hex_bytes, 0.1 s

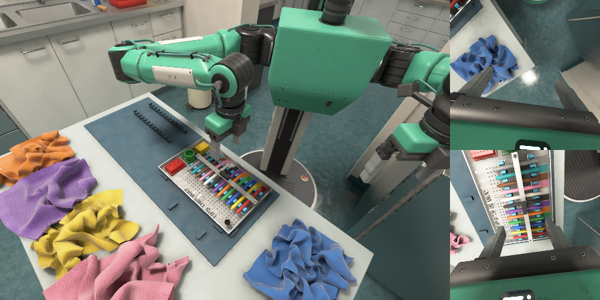R 26 431 411, 1 100 0, 69 0 73, 70. L 363 347 269, 1 100 0, 100 -1 3, 110. Base. Camera 598, 4 73 68, 100 -5 0

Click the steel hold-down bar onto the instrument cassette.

8008008008008008005C9800800800800800800000800800800
